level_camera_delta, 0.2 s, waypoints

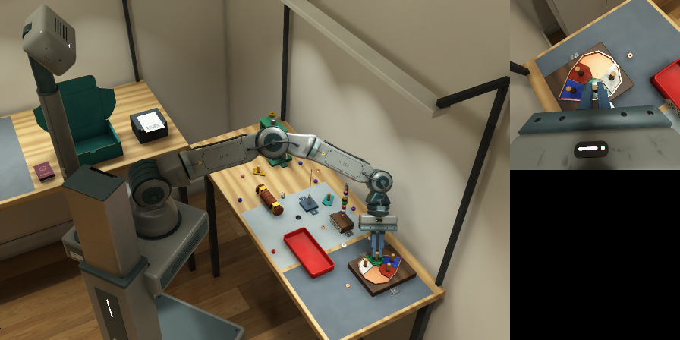R 371 1358 1160, -1 80 -60, -100 1 3, 9. Base. Camera 1417, 0 66 75, 100 0 0

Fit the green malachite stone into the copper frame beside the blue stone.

R500505501500500500491 B500500500
